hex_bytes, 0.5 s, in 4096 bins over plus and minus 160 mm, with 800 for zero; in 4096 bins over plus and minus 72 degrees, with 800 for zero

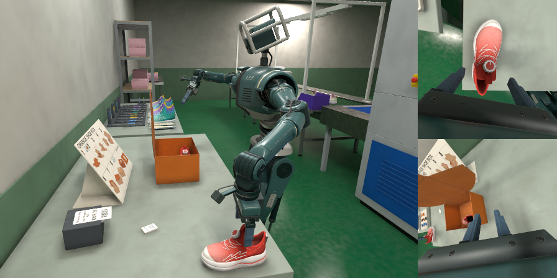R -152 279 1645, -46 77 -45, -18 41 89, 30. L 101 470 660, -1 99 17, -12 -17 98, 95. Base. Camera 587, 0 30 95, 100 -1 0

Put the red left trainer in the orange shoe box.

800800800800800800BA27D67F3A8D80080080021E800800800
